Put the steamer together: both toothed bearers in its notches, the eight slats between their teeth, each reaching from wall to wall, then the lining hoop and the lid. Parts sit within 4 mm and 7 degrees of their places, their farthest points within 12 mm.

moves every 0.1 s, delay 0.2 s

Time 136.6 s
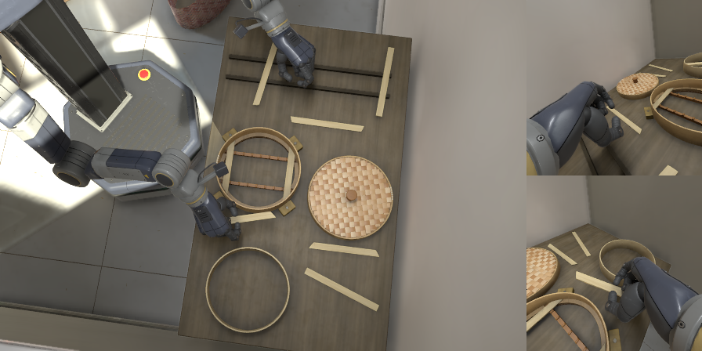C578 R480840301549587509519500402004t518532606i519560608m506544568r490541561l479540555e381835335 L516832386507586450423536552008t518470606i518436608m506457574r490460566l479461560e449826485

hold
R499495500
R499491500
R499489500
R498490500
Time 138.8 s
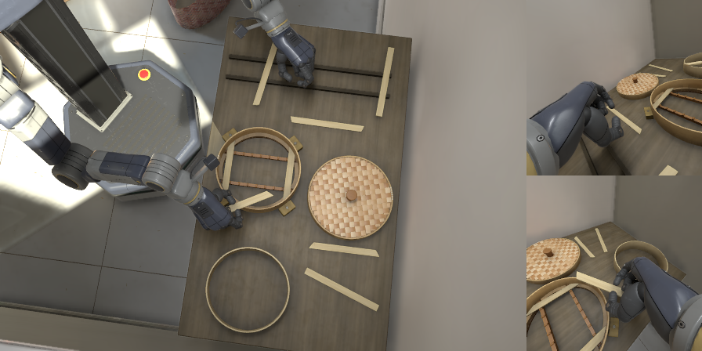C578 R479837310541586530549507413005t518532606i518560608m506544568r490541561l479540555e380835333 L516832386507586450423536552008t518470606i518436608m506457574r490460566l479461560e449826485

R500506516504483502500
R500506516503482502500
R499506516503482502500
R499506517503482502500
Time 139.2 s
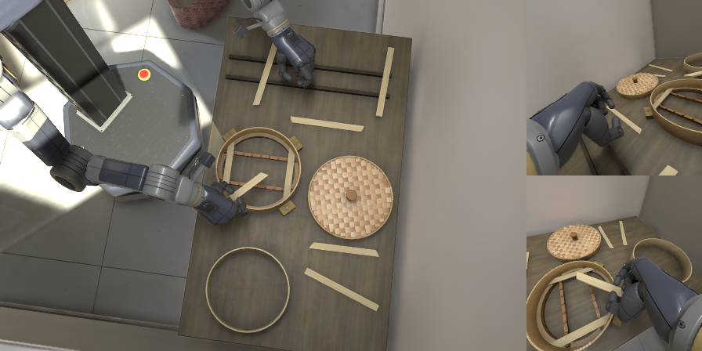C578 R479840318529585544570512429005t518532606i518560608m506544568r490541561l479540555e380834332 L516832386507586450423536552008t518470606i518436608m506457574r490460566l479461560e449826485

R500506517503482503500
R500507517502482503500
R500507517502483503500e508491492
R500506517502483503500
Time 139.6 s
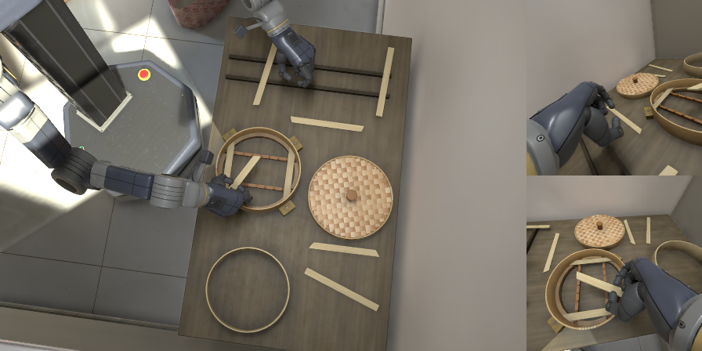C578 R478844327510584553587519455005t518532606i518560608m506544568r490541561l479540555e383832330 L516832386507586450423536552008t518470606i518436608m506457574r490460566l479461560e449826485

R500505516502483503500
R500506517502484503500
R500505514501486503500
R499504511500489502500
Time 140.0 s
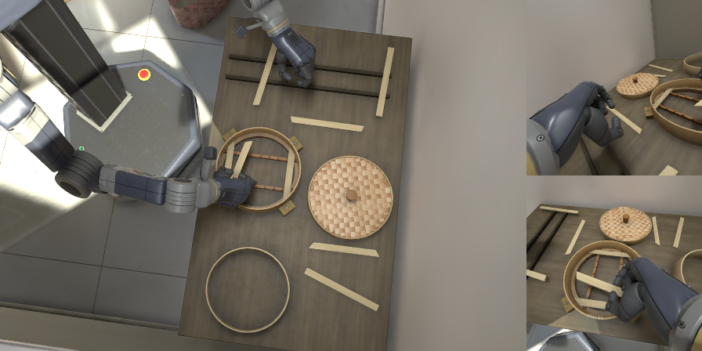C578 R478846333493583556594524476005t518532606i518560608m506544568r490541561l479540555e387828327 L516832386507586450423536552008t518470606i518436608m506457574r490460566l479461560e449826485

R499502507500493501500
R499501504500496501500
R499500503
R499500501500499500500
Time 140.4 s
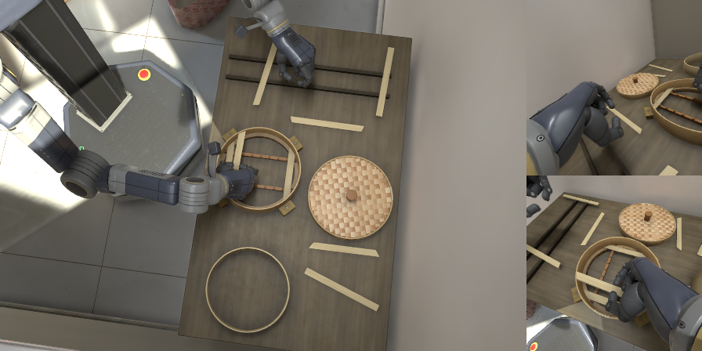C578 R478848338483582554596527490005t518532606i518560608m506544568r490541561l479540555e390825327 L516832386507586450423536552008t518470606i518436608m506457574r490460566l479461560e449826485

hold
hold
R499503500501500501500
R499508500502500503500
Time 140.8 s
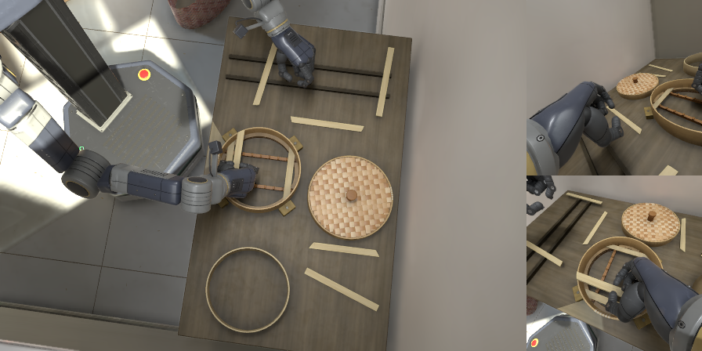C578 R478848338482582554596527492005t518532606i518560608m506544568r490541561l479540555e390825327 L516832386507586450423536552008t518470606i518436608m506457574r490460566l479461560e449826485

R499514500502500503500
R499520500502500502500
R497521500
R497518500
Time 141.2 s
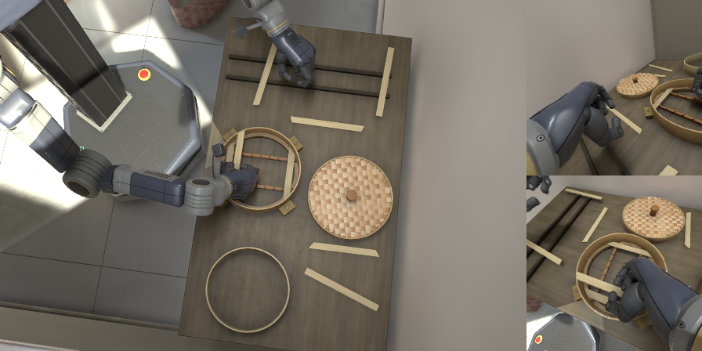C578 R478853338478580556595531493005t518532606i518560608m506544568r490541561l479540555e391825328 L516832386507586450423536552008t518470606i518436608m506457574r490460566l479461560e449826485

R497513500
R499508500
R499504500
R500501500t499501500
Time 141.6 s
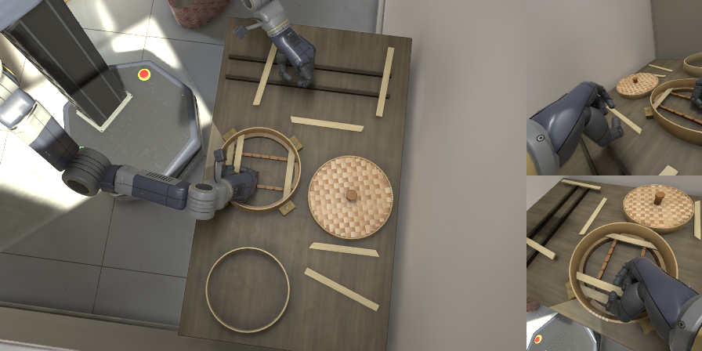C578 R477860338478579557595531493005t518532606i518560608m506544568r490541561l479540555e390827329 L516832386507586450423536552008t518470606i518436608m506457574r490460566l479461560e449826485

Rt499500500i500499500
R499501500t500499500i500501500
Rt501498500i500503500
Rt501498500
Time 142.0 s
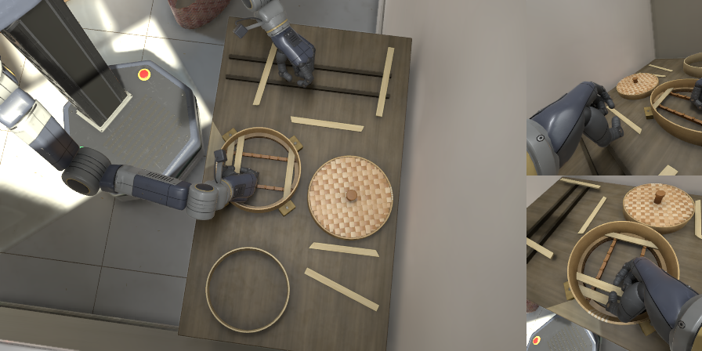C578 R478861338478580557595531493005t517532607i518560608m506544568r490541561l479540555e390827329 L516832386507586450423537552008t518470606i518436608m506457574r490460566l479461560e449826485

Rt500499500
hold
hold
R498497500500500500500t500498500i499502500
R497492500500500499500r500501501
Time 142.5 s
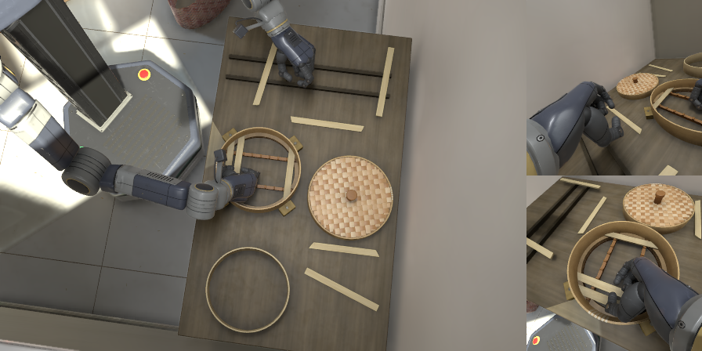C578 R478861338479580556595531493008t518530606i518563608m506544568r490540561l479540555e390827329 L516832386507586450423537552008t518470606i518436608m506457574r490460566l479461560e449826485

R492485498499501497500i499503500m500500501r500500502l500500501
R485479495498502495500m500500504l500499502
R476474491497502493500i500501500m500500505r500499503l500499503
R467472488497502491500r500500502
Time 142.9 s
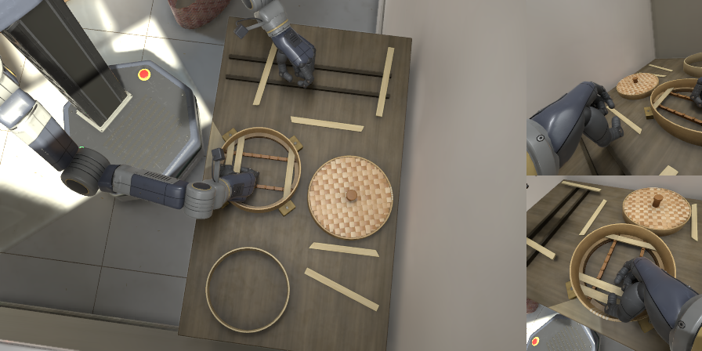C578 R476856337482581555596528491011t518528606i517565608m506544569r490541562l478540556e386829329 L516832386507586450423536552008t518470606i518436608m506457574r490460566l479461560e449826485

R459473485496503489500m500500502r500500502
R454475483495503488500m500500501r500500502l501500501
R451476482495503488500m500500501
R450477482495503489500l500500501
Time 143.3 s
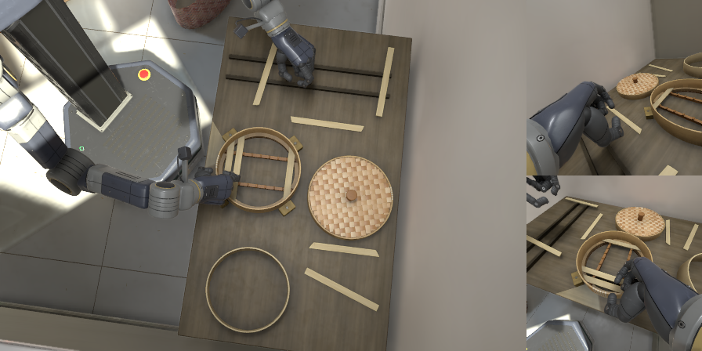C578 R461845331497586551598512485011t518528606i517566608m506543573r490540565l478539558e372837333 L516832386507586450423536552008t518470606i518436608m506457574r490460566l479461560e449826485

R449479482495503489500
R448482482494503489500
R448485481494504489500
R448487481494504489500
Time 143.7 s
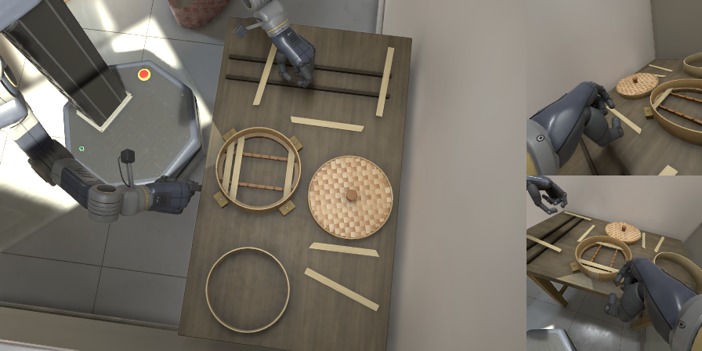C578 R438834322518589542597490479012t518528606i517566608m506543574r490540566l478539559e360843342 L516832386507586450423536552008t518470606i518436608m506457574r490460566l479461560e449826485

R448488481494504489500
R450489482494504490500
R457491484495503492500
R465493487496502493500
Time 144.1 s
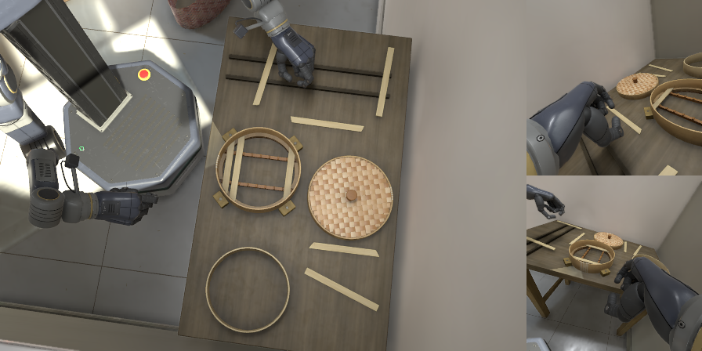C578 R419829314534588533593474474012t518528606i517566608m506543574r490540566l478539559e354845352 L516832386507586450423536552008t518470606i518436608m506457574r490460566l479461560e449826485

R476496491497501495500
R485497495498501497500
R492498498
R497499499
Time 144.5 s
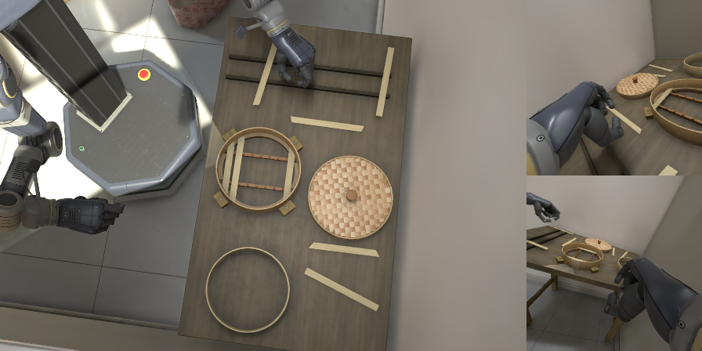C578 R405827308544586526589463472012t518528606i517566608m506543574r490540566l478539559e353845354 L516832386507586450423536552008t518470606i518436608m506457574r490460566l479461560e450826485

hold
hold
B501500501
B506497508
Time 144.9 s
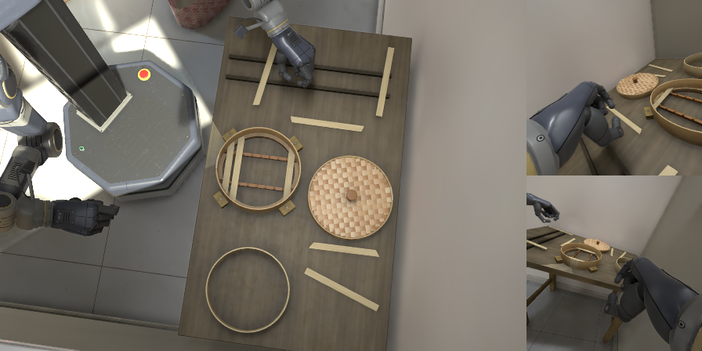C578 R405826308544586526589463472012t518528606i517566608m506543574r490540566l478539559e353845354 L516832386507586450423536552008t518470606i518436608m506457574r490460566l479461560e450826485

B516493521
B528488536
B538485549
B547482559
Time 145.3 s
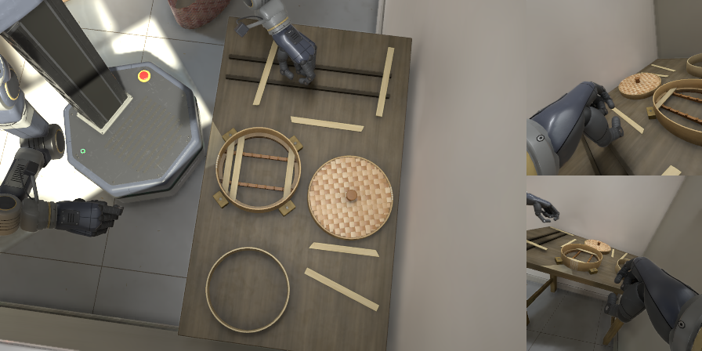C578 R414826305542586528590463478012t518528606i517566608m506543574r490540566l478539559e360845347 L520831389510586450420537547008t518470606i518436608m506457574r490460566l479461560e449826483

B553480566
B555479570
B555479571
B553480568
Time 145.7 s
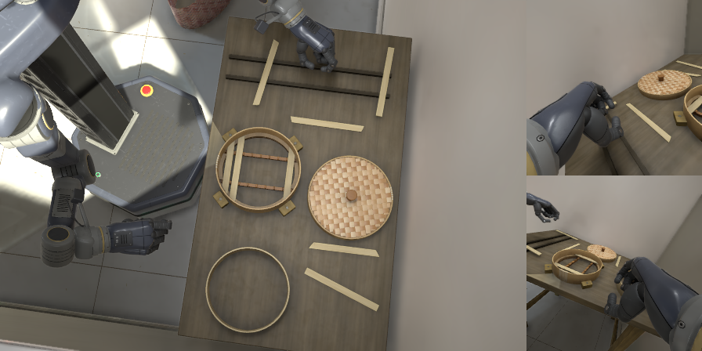C578 R445826296537586535593463493012t518528606i517566608m506543574r490540566l478539559e388845327 L535832397518586453413537533008t518470606i518436608m506457574r490460566l479461560e448826478

B548482562
B541484553
B532487541
B521491527
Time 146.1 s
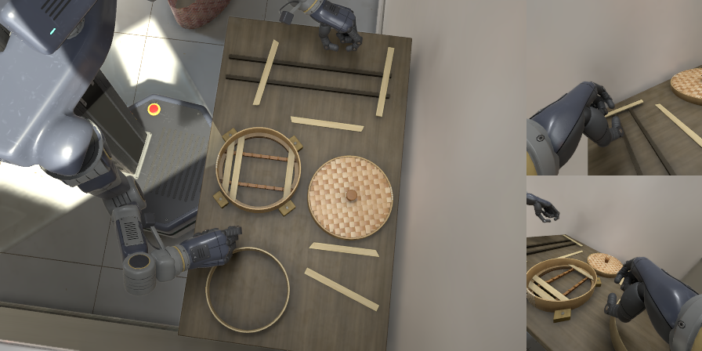C578 R481827294529586542592463512012t518528606i517566608m506543574r490540566l478539559e417845313 L549832411527586457408536515008t518470606i518436608m506457574r490460566l479461560e447826473

B509496512
hold
hold
hold
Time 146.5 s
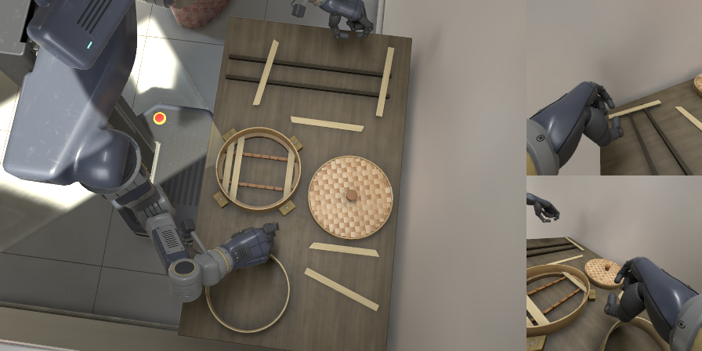C578 R493826295526586544591463519012t518528606i517566608m506543574r490540566l478539559e425845310 L553832416530586459407536509008t518470606i518436608m506457574r490460566l479461560e447826472

hold
hold
hold
hold
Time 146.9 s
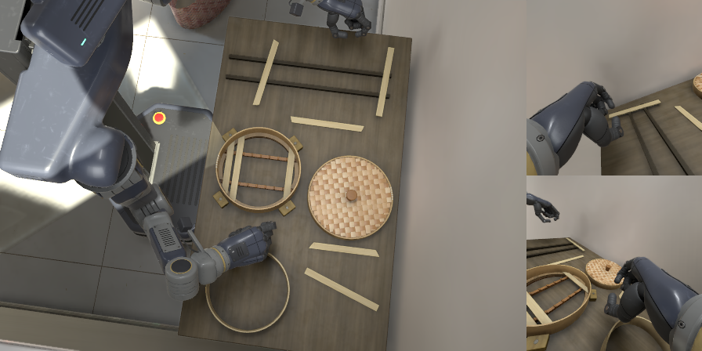C578 R493826295526586544591463518012t518528606i517566608m506543574r490540566l478539559e425845310 L553832416530586459407536509008t518470606i518436608m506457574r490460566l479461560e447826472

hold
hold
R502501503500499500500 L495499497500501500500
R504503507499497501500 L490499494500503500500
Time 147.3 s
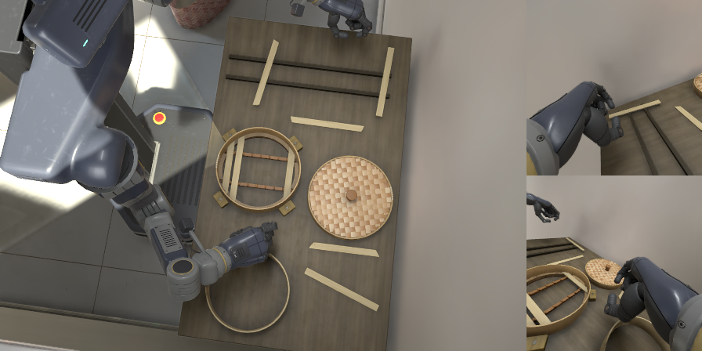C578 R493826295526586543591463518012t518528606i517566608m506543574r490540566l478539559e425845310 L553832416530586459407537509008t518470606i518436608m506457574r490460566l479461560e447826472

R507505513499494502500 L482499490500504500500
R511507519498491502500 L474499486500506499500
R516510525497488503500 L465499480500509499500
R520513530497486503500 L459499476500511500500e478502499
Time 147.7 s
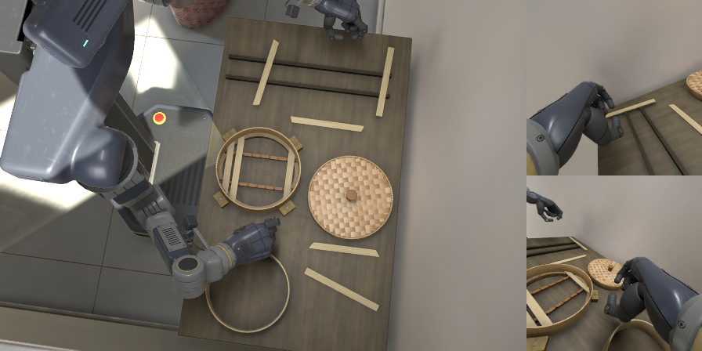C578 R496829301520588544590466527012t518528606i517566608m506543574r490540566l478539559e426845310 L545832412528586457408537514008t518470606i518436608m506457574r490460566l479461560e442827471

R522514534496485503500 L456499474500511500500e477500501
R522514536495485503500 L454499474500512500500e476500499
R522514536495484503500 L454498474500512500500e478496503
R522514536496484503500 L457498475500511500500e485483516
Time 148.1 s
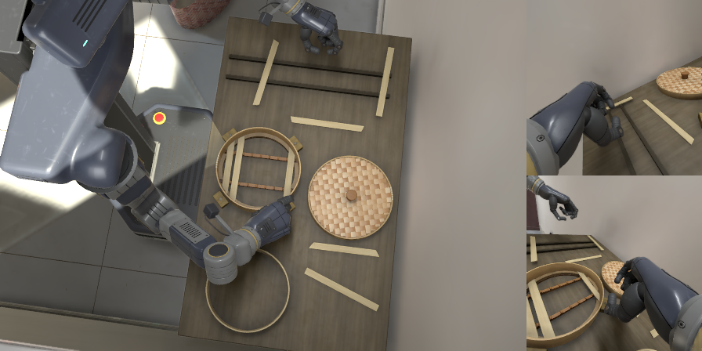C578 R505835315505591541583473549012t518528606i517566608m506543574r490540566l478539559e430844307 L527831401521586453412538529008t518470606i518436608m506457574r490460566l479461560e431829470

R523514536495484502500 L463500479500510500500e493473525
R523514536495484502500 L470500483500508501500e499473526
R523514536495484501500 L479499488500505501500e502480518
R522514536495484501500 L487499493500504500500e502487511
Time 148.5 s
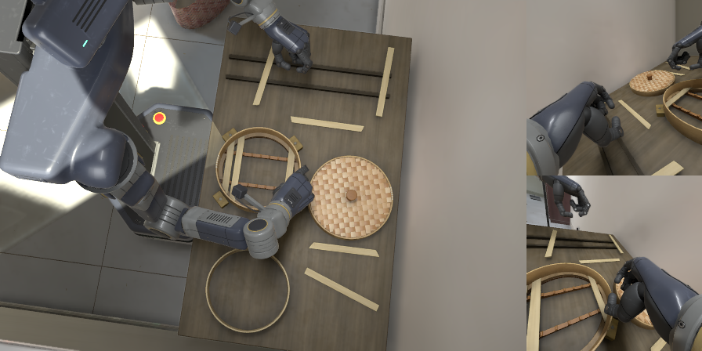C578 R514841329493594535571480568012t518528606i517566608m506543574r490540566l478539559e441842302 L512831392515586451417538541008t518470606i518436608m506457574r490460566l479461560e427820478

R522514536495484500500 L493500496e501494505
R522514537495484500500 Le501498502
R522514537494484500500
R521514536494484499500
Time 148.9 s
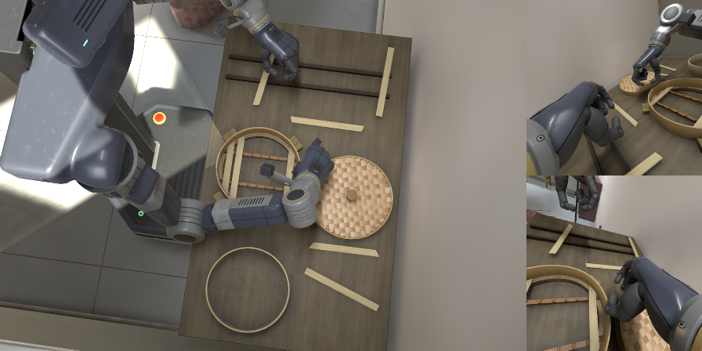C578 R523848345483596524552488585012t518528606i517566608m506543574r490540566l478539559e455835301 L507831389513586451419538544008t518470606i518436608m506457574r490460566l479461560e427816481

R521513535495484499500
R519512533496485499500
R516510528496488498500
R512508522497491498500
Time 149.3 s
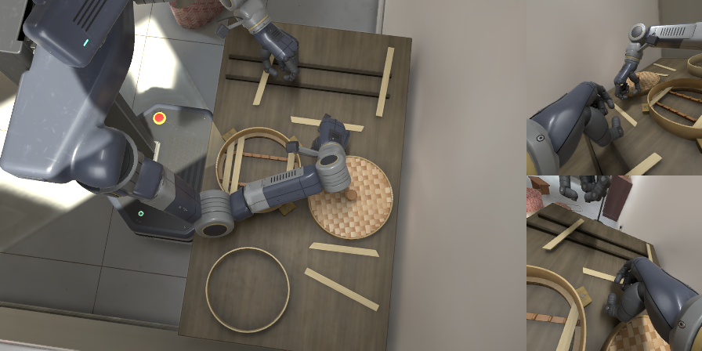C578 R533854361479597510529496596012t518528606i517566608m506543574r490540566l478539559e471825306 L507831389513586450419538544008t518470606i518436608m506457574r490460566l479461560e427816481

R508505515498493499500
R505503509499496499500
R502501503500498499500
hold
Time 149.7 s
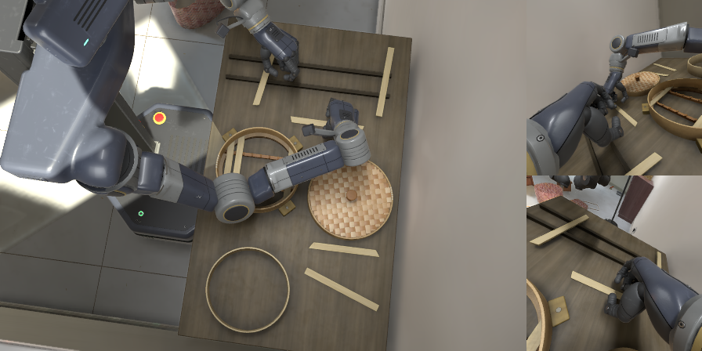C578 R538858370479598503515500599012t518528606i517566608m506543574r490540566l478539559e478819312 L507831389513586450419538544008t518470606i518436608m506457574r490460566l479461560e427816481

hold
hold
R499503499
R499506499
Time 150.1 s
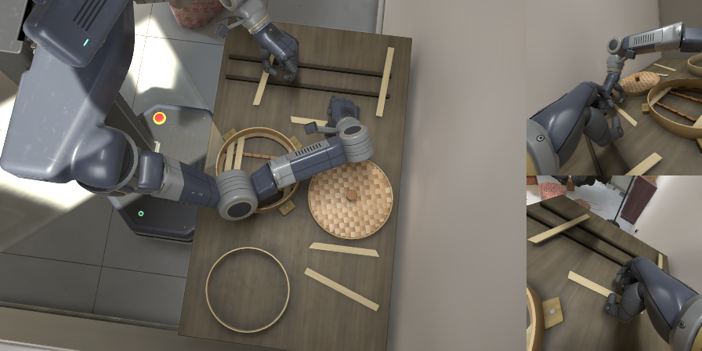C578 R538858370480598503515500599012t518528606i517566608m506543574r490540566l478539559e478819312 L507831389513586450419538544008t518470606i518436608m506457574r490460566l479461560e427816481

R498510499
R499513499
R499512499
R498510499
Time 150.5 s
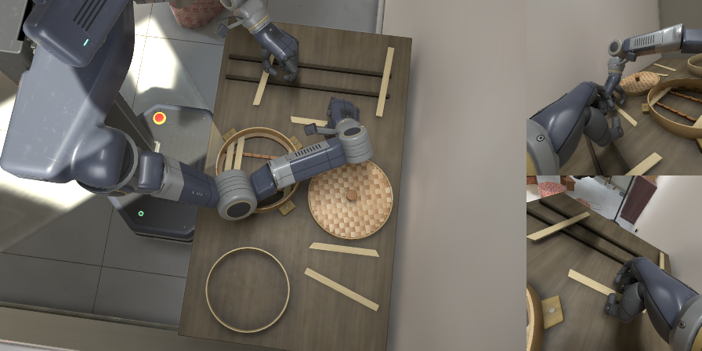C578 R538863370480598503515500599012t518528606i517566608m506543574r490540566l478539559e478820313 L507831389513586450419538544008t518470606i518436608m506457574r490460566l479461560e427816481

R499507500
R499504500
hold
hold
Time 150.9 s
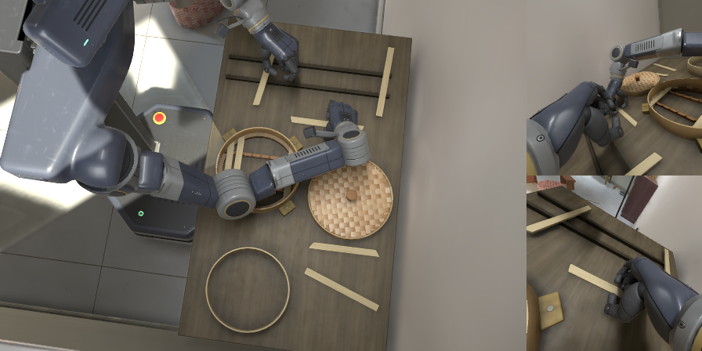C578 R538866370480598503515500599012t518528606i517566608m506543574r490540566l478539559e477820313 L507831389513586450419538544008t518470606i518436608m506457574r490460566l479461560e427816481

Rt500504500i501496500
Rt500505500i501495500
Ri501495500
Ri500495500
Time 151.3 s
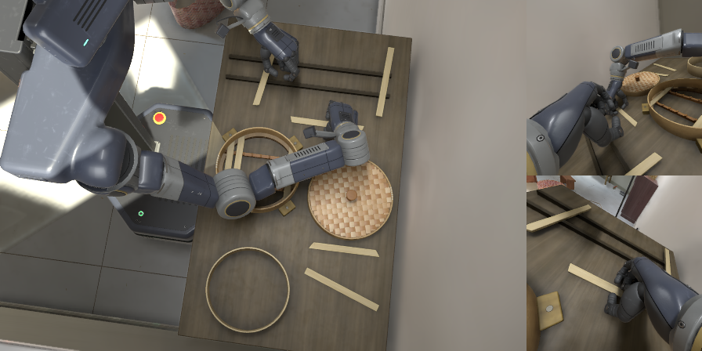C578 R538866370480598503515500599007t518531606i518563608m506543574r490540566l478539559e477820313 L507831389513586450419538544008t518470606i518436608m506457574r490460566l479461560e427816481

Ri500495500
Rt500498499i500498499
R499500499t500500499m500500498r500500498l501500498
Rt500503498i500497498m500500497r500500497
Rm500500497l501500497
